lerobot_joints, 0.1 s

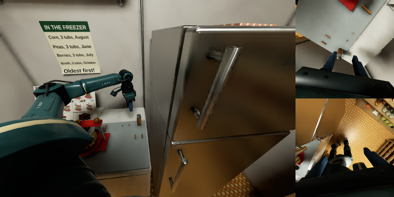R joints 150 45 -99 108 -38 108 -106, 282 -177 516, 0 0 -100, -9 -100 0, 110. L joints 75 71 -74 93 -94 92 -8, 452 427 185, 0 0 -100, 48 88 0, 47. Torso joints 487. Base. Head 34 34. Camera 103 50 585, 69 47 -55, 56 -83 0
{"right_j1.pos": 150.2, "right_j2.pos": 44.8, "right_j3.pos": -98.7, "right_j4.pos": 107.8, "right_j5.pos": -37.8, "right_j6.pos": 108.2, "right_j7.pos": -106.0, "right_grip.pos": 100, "left_j1.pos": 75.0, "left_j2.pos": 71.2, "left_j3.pos": -74.5, "left_j4.pos": 92.8, "left_j5.pos": -94.5, "left_j6.pos": 91.8, "left_j7.pos": -7.8, "left_grip.pos": 43, "t1.pos": 487.4, "forward.pos": 0.0, "left.pos": 0.0, "turn_left.pos": 0.0, "pan.pos": 34.1, "tilt.pos": 33.6}

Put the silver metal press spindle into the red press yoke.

{"right_j1.pos": 150.2, "right_j2.pos": 44.7, "right_j3.pos": -98.6, "right_j4.pos": 107.8, "right_j5.pos": -37.7, "right_j6.pos": 108.2, "right_j7.pos": -105.9, "right_grip.pos": 100, "left_j1.pos": 74.0, "left_j2.pos": 64.1, "left_j3.pos": -75.0, "left_j4.pos": 89.3, "left_j5.pos": -96.9, "left_j6.pos": 90.5, "left_j7.pos": 2.6, "left_grip.pos": 43, "t1.pos": 487.4, "forward.pos": 0.0, "left.pos": -0.1, "turn_left.pos": 0.0, "pan.pos": 34.0, "tilt.pos": 33.6}
